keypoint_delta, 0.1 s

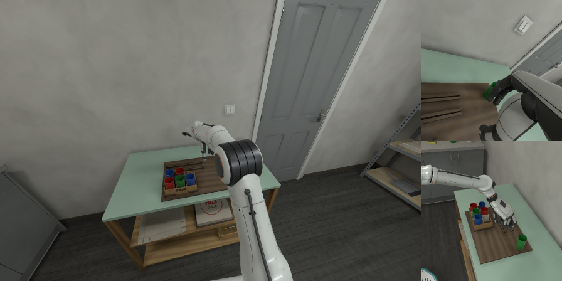R -17 606 768, 0 100 -1, 47 1 88, 61, tips 21 25 177, 34 107 178, 9 107 178, -14 57 94, -31 55 85. Camera 770, 0 54 84, 100 0 0

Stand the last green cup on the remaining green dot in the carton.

R532501544495500500504498505t500500500i500501500m500500500r500500499l501500500
